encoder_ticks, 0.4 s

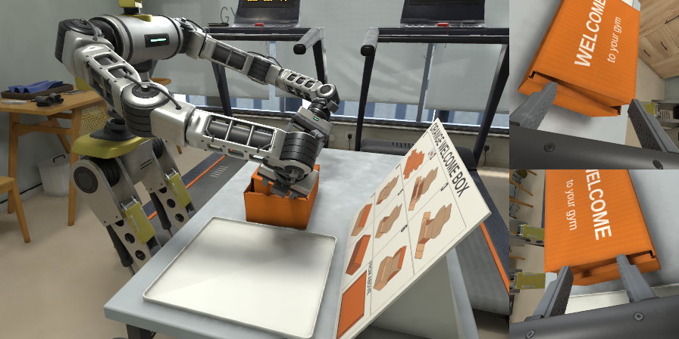R joints 66 29 -69 39 117 -96 -80, 511 -190 864, -33 68 -65, 92 8 -38, 55. L joints 64 26 -74 59 122 -76 -52, 493 49 869, -28 -75 -61, -87 -8 49, 90. Torso joints 410. Base. Camera 706 -935 1219, -30 88 -38, 95 32 -1
2800,2378,1259,2487,3375,950,1138,55,2776,2345,1200,2720,3435,1186,1455,90,410,0,0,2048

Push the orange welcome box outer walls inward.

2790,2455,1251,2594,3396,990,1138,56,2765,2407,1204,2809,3420,1209,1460,90,410,0,0,2048
